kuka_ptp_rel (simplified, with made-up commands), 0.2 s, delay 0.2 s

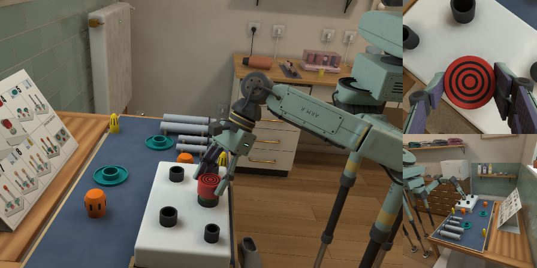R joints -94 98 72 124 98 90 -68, 638 265 137, 36 28 -89, 62 -78 1, 58. Torso joints 575. Base. Camera 671 929 603, 0 -89 -46, -100 -4 8

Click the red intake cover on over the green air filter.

PTP_REL {A1 -0.04, A2 -0.27, A3 0.49, A4 0.39, A5 0.49, A6 -0.23, A7 -0.32}
GRIP(47.6)
